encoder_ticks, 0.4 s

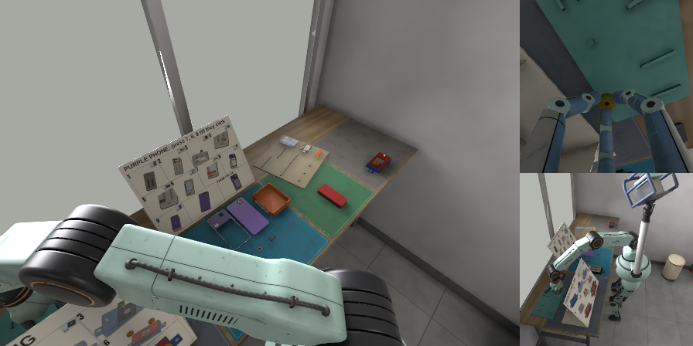R joints -39 63 57 -4 57 100, 508 421 65, 0 0 -100, 52 -86 0, 18, tips 0 -17 146, 15 9 147, -15 8 146. Torso joints 315. Base. Camera 27 155 768, 50 -47 -72, -69 -73 0
1604,2767,2694,2006,2694,3185,18,0,-17,146,15,9,147,-15,8,146,315,0,0,2048

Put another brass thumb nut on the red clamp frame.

1640,2689,2828,2004,2634,3062,3,0,-5,141,0,-1,138,-2,2,139,315,0,0,2048
